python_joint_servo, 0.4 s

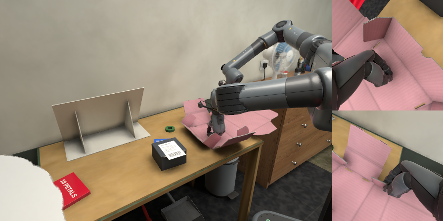R joints 96 82 -121 108 -108 42 -80, 511 -266 81, -6 34 -94, 74 -61 -27, 0, tips 16 37 123, 24 52 125, 6 52 123, -13 42 57. L joints 76 25 -91 95 77 -71 -135, 506 -79 25, 44 -40 -80, 59 -55 60, 0, tips 16 -37 123, 24 -48 123, 6 -45 121, -13 -51 121. Torso joints 615. Base. Camera 291 859 592, 41 -82 -41, -90 -43 -3
right.servo_j([1.684, 1.425, -2.107, 1.883, -1.881, 0.731, -1.394])
right.gripper.move(0.000)
right.move_thumb(0.016, 0.037, 0.123)
right.move_index(0.024, 0.052, 0.125)
right.move_middle(0.006, 0.052, 0.123)
right.move_ring(-0.013, 0.042, 0.057)
left.servo_j([1.329, 0.432, -1.591, 1.667, 1.339, -1.248, -2.349])
left.gripper.move(0.000)
left.move_thumb(0.016, -0.037, 0.123)
left.move_index(0.024, -0.048, 0.123)
left.move_middle(0.006, -0.045, 0.121)
left.move_ring(-0.013, -0.051, 0.121)
torso.move(0.615)
base.move(0.000, 0.000, 0.000)

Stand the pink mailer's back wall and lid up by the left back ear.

right.servo_j([1.736, 1.057, -2.078, 1.597, -1.633, 1.074, -1.584])
right.move_thumb(0.020, 0.060, 0.113)
right.move_index(0.023, 0.038, 0.119)
right.move_middle(0.006, 0.042, 0.118)
right.move_ring(-0.013, 0.041, 0.057)
left.servo_j([1.321, 0.421, -1.600, 1.650, 1.333, -1.236, -2.353])
left.move_thumb(0.017, -0.041, 0.122)
left.move_index(0.024, -0.051, 0.124)
left.move_middle(0.006, -0.053, 0.124)
torso.move(0.614)
